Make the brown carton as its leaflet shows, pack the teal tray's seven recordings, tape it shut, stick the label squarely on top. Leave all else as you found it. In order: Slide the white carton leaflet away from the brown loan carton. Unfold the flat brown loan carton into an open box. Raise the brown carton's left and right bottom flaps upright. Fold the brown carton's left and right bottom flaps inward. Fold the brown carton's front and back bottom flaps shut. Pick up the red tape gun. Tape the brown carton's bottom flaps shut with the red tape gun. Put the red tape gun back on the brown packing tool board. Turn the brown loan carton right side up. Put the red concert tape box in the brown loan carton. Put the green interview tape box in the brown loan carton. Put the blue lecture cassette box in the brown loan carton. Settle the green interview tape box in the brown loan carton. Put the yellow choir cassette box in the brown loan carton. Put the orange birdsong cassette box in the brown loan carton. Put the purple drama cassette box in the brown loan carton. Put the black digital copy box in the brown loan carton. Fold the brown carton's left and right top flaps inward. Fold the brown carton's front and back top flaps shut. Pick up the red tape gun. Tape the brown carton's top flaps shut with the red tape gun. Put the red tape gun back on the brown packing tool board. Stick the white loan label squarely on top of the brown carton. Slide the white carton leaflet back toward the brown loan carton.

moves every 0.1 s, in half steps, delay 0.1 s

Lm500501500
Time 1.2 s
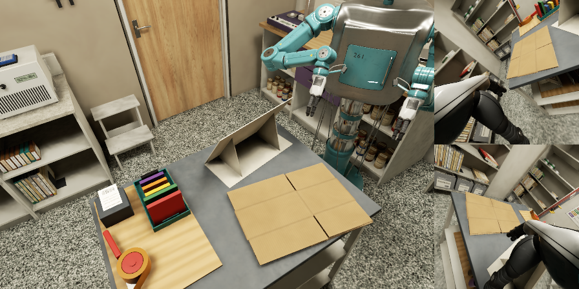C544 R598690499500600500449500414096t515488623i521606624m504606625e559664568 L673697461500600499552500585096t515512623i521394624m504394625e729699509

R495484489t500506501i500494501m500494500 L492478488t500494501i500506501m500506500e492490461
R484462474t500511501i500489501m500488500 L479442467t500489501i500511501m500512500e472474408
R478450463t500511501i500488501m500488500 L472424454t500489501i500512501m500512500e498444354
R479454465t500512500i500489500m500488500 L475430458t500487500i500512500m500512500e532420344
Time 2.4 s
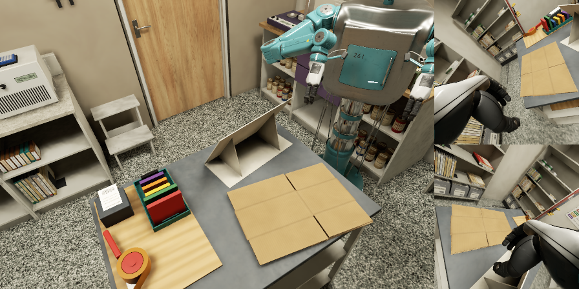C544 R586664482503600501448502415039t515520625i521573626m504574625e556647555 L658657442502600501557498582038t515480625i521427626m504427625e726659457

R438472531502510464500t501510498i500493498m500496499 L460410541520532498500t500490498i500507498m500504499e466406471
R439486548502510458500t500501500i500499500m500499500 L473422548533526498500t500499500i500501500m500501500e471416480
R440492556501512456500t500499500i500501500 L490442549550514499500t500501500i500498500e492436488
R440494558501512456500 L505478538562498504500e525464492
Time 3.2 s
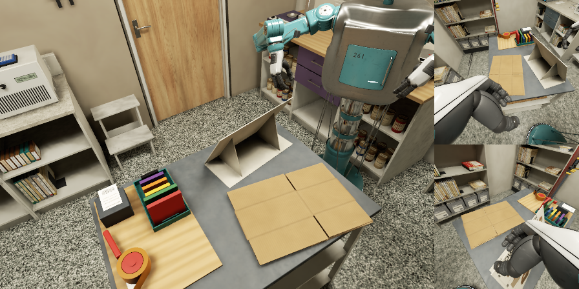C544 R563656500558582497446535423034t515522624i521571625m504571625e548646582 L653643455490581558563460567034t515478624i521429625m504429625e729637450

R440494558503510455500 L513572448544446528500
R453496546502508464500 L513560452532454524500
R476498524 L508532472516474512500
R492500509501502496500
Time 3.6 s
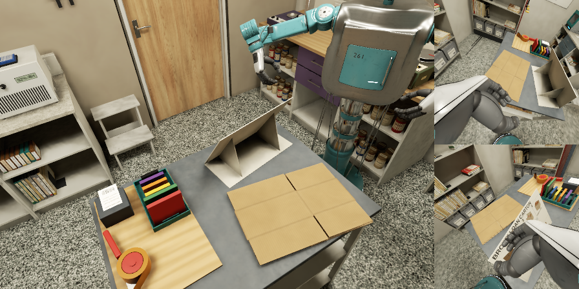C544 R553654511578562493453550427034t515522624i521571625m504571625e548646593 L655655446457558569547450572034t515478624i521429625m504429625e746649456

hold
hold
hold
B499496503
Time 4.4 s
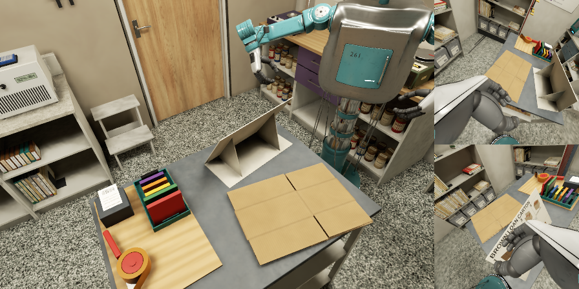C544 R550654512578562495456550426034t515522624i521571625m504571625e544645595 L654655450453558567544449574034t515478624i521429625m504429625e746649463

B486451532
B485445537
B484440540
B483437542
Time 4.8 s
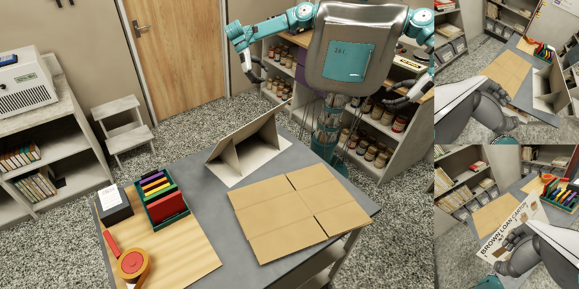C544 R540654516578562503463550422034t515522624i521571625m504571625e527645597 L649655465447558562536450578034t515478624i521429625m504429625e740649485

B483435543
B483435544
B483437543
B484440540
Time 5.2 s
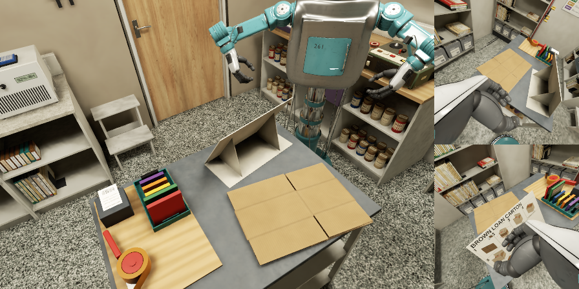C544 R526654519577562514474550417034t515522624i521571625m504571625e502645598 L641655483439558554525450583034t515478624i521429625m504429625e729649515

B485445537
R501500498 B486451533
L501502498 B488458528
B491467522
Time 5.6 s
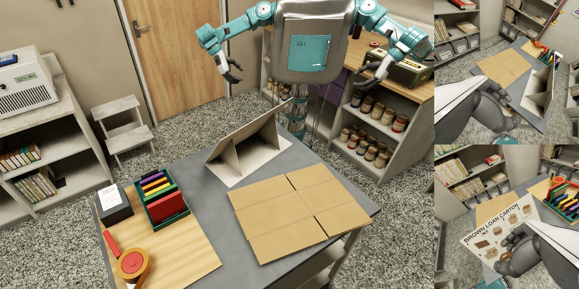C544 R514655520575562522483550415034t515522624i521571625m504571625e482645595 L633655497433558547516450585034t515478624i521429625m504429625e716649539

B493477516
B496486510
B498493505
B498492508
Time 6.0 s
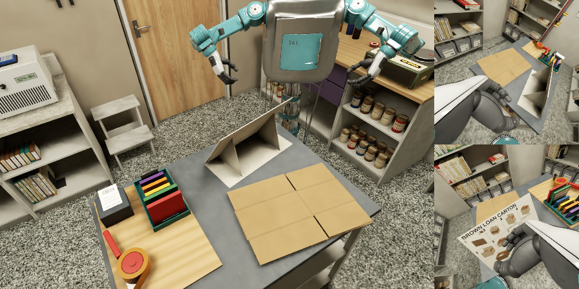C544 R510654519574562525487550414034t515522624i521571625m504571625e472645593 L629655502432558544512450585034t515478624i521429625m504429625e710649549

B495481519
B491467531
B488455541
B486447549
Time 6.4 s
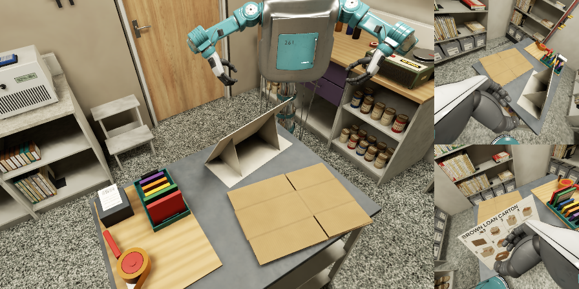C544 R508654517572562530493550414034t515522624i521571625m504571625e466645589 L628656507428558540507449586034t515478624i521429625m504429625e706649558

B486442555
B485439558
B485439558
B486442555
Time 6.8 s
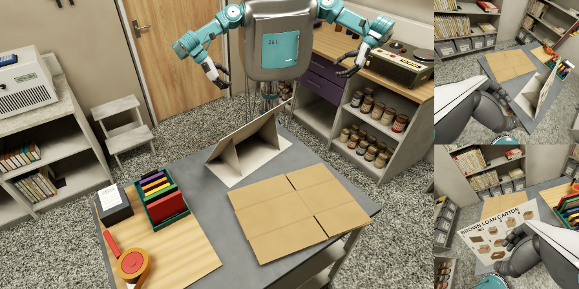C544 R501654511566562542507550414034t515522624i521571625m504571625e449645576 L621655522423558527492450586034t515478624i521429625m504429625e690649584

B488448550
B489456542
B491467532
B494479521
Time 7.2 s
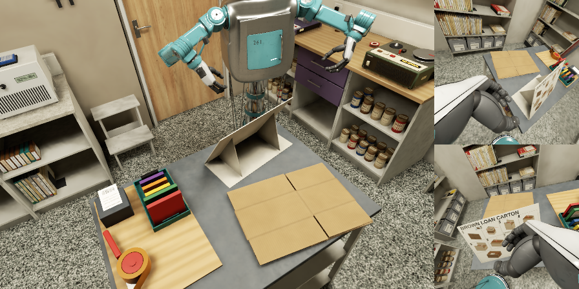C544 R495655505560562551520550416034t515522624i521571625m504571625e434645561 L613655533420558516480450584034t515478624i521429625m504429625e671649605

B498490510
B501494505
B504489508
B508478516
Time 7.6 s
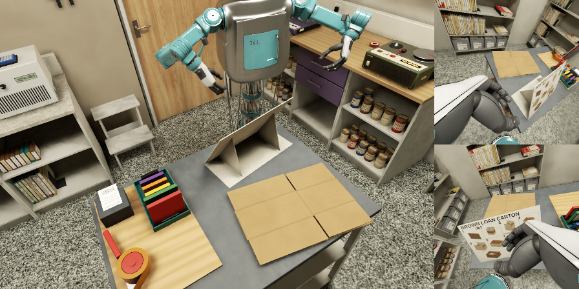C544 R496654503558562553522550416034t515522624i521571625m504571625e431645556 L612655534419558513477450583034t515478624i521429625m504429625e666649610

B511466523
B513457529
B516450534
B518445538
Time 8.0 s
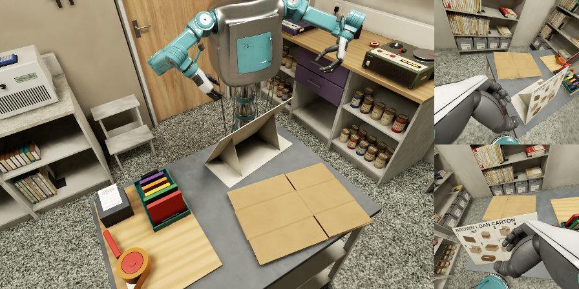C544 R491654490554562557529550418034t515522624i521571625m504571625e424645541 L605655530419558507471450581034t515478624i521429625m504429625e655649610

B520441541
B521438544
B522437545
B521437544
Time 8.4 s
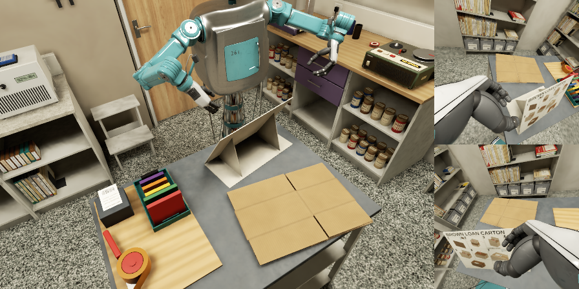C544 R488654468546562563539550423034t515522624i521571625m504571625e415645511 L595655523419558496461450577034t515478624i521429625m504429625e635649609

B521439542
B519443540
B517448537
B515455532
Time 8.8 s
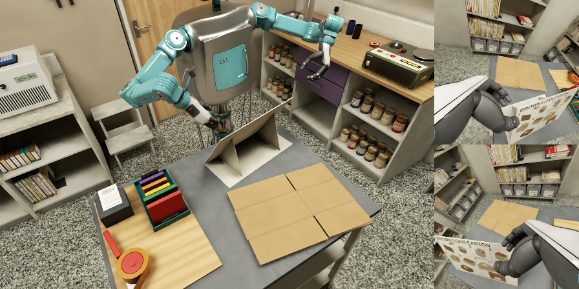C544 R486655446538562569548550428034t515522624i521571625m504571625e409645479 L586655514420558486451450571034t515478624i521429625m504429625e615649604

B513463526
B510472520
B506481514
B502491507
